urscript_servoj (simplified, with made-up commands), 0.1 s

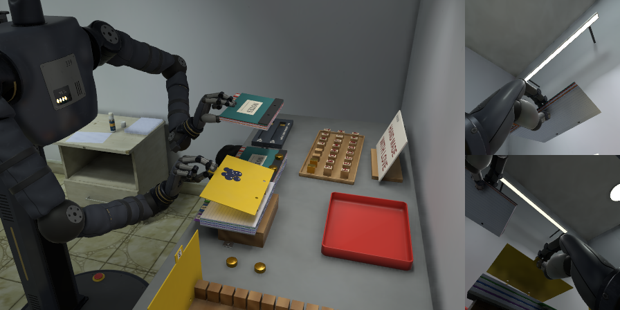R joints 33 6 -94 74 -100 -97 111, 483 61 912, 99 3 13, -13 0 99, 0, tips 16 45 122, 24 54 125, 7 54 125, -10 43 56, -22 42 51. L joints 34 63 -89 115 -96 -99 125, 463 281 1008, 99 9 14, 14 0 -99, 8, tips 14 -31 124, 24 -54 125, 7 -54 125, -10 -43 56, -22 -42 51. Torso joints 684. Base. Camera 846 -816 1433, -29 84 -45, 95 32 -2
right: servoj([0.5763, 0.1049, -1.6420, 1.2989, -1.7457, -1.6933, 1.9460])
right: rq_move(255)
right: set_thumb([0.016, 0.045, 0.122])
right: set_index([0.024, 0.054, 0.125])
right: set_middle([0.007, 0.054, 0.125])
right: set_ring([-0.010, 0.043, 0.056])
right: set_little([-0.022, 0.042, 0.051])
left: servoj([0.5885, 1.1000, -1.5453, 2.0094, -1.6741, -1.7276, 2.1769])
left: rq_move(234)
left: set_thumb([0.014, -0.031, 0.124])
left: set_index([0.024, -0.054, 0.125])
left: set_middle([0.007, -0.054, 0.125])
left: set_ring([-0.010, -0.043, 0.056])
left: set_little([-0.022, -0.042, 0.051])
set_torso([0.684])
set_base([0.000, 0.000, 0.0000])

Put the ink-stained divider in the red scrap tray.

right: servoj([0.6031, 0.1949, -1.6112, 1.5767, -1.6123, -1.5980, 1.7754])
right: set_thumb([0.023, 0.088, 0.090])
right: set_index([0.017, 0.028, 0.110])
right: set_middle([0.003, 0.028, 0.107])
left: servoj([0.5883, 1.0977, -1.5452, 2.0052, -1.6803, -1.7310, 2.1769])
left: rq_move(255)
left: set_thumb([0.022, -0.080, 0.095])
left: set_index([0.016, -0.024, 0.107])
left: set_middle([0.003, -0.027, 0.105])
left: set_ring([-0.011, -0.044, 0.055])
left: set_little([-0.021, -0.041, 0.051])
set_base([0.000, 0.000, 0.0001])
